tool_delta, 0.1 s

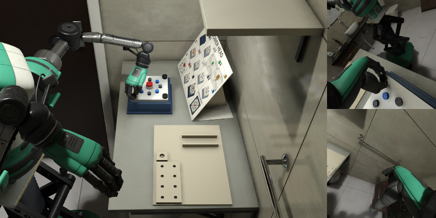R -145 607 436, 0 100 0, 98 0 -19, 96, tips 15 -12 123, 21 106 124, 4 106 125, -13 107 122, -28 104 102. L -126 1060 1210, -1 100 0, 49 0 87, 17, tips 17 -30 124, 24 -60 125, 6 -62 125, -9 -41 57, -21 -40 52. Base. Camera 1154, 1 69 72, 100 -1 0

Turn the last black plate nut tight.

R499500500500500500500t500500500 L498499500499501549485t498485495i499506498m500506498r499499500l500499499 B500500500
